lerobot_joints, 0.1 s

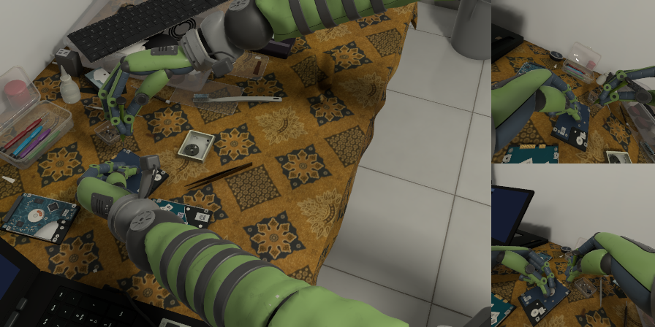R joints -8 68 -3 51 -108 -19 105, 931 10 809, 26 51 -82, 87 24 43, 0, tips 14 37 146, 22 46 143, 5 52 144. L joints 10 67 21 63 52 5 -32, 914 59 759, 23 -79 -57, -95 -30 4, 0, tips 15 -32 146, 22 -51 144, 0 -33 81. Torso joints 312. Camera 531 489 1453, 24 -58 -78, -92 -38 0
{"right_j1.pos": -8.1, "right_j2.pos": 67.8, "right_j3.pos": -2.7, "right_j4.pos": 51.2, "right_j5.pos": -108.5, "right_j6.pos": -19.0, "right_j7.pos": 104.9, "right_grip.pos": 0, "right_thumb_x.pos": 13.9, "right_thumb_y.pos": 37.4, "right_thumb_z.pos": 145.7, "right_index_x.pos": 22.4, "right_index_y.pos": 46.4, "right_index_z.pos": 143.3, "right_middle_x.pos": 5.2, "right_middle_y.pos": 52.0, "right_middle_z.pos": 144.0, "left_j1.pos": 10.3, "left_j2.pos": 67.1, "left_j3.pos": 20.8, "left_j4.pos": 62.6, "left_j5.pos": 52.1, "left_j6.pos": 5.1, "left_j7.pos": -32.3, "left_grip.pos": 0, "left_thumb_x.pos": 15.0, "left_thumb_y.pos": -31.9, "left_thumb_z.pos": 146.0, "left_index_x.pos": 21.6, "left_index_y.pos": -50.8, "left_index_z.pos": 144.5, "left_middle_x.pos": -0.5, "left_middle_y.pos": -33.2, "left_middle_z.pos": 80.7, "t1.pos": 312.3}

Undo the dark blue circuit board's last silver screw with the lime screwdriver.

{"right_j1.pos": -5.0, "right_j2.pos": 65.7, "right_j3.pos": 7.4, "right_j4.pos": 56.9, "right_j5.pos": -99.7, "right_j6.pos": -7.0, "right_j7.pos": 91.7, "right_grip.pos": 0, "right_thumb_x.pos": 15.9, "right_thumb_y.pos": 55.2, "right_thumb_z.pos": 143.5, "right_index_x.pos": 21.0, "right_index_y.pos": 41.6, "right_index_z.pos": 140.9, "right_middle_x.pos": 5.2, "right_middle_y.pos": 37.0, "right_middle_z.pos": 135.4, "left_j1.pos": 10.4, "left_j2.pos": 67.4, "left_j3.pos": 21.0, "left_j4.pos": 62.5, "left_j5.pos": 51.9, "left_j6.pos": 4.9, "left_j7.pos": -32.6, "left_grip.pos": 0, "left_thumb_x.pos": 12.1, "left_thumb_y.pos": -29.2, "left_thumb_z.pos": 145.9, "left_index_x.pos": 21.3, "left_index_y.pos": -50.7, "left_index_z.pos": 143.7, "left_middle_x.pos": 0.2, "left_middle_y.pos": -33.5, "left_middle_z.pos": 81.4, "t1.pos": 311.9}
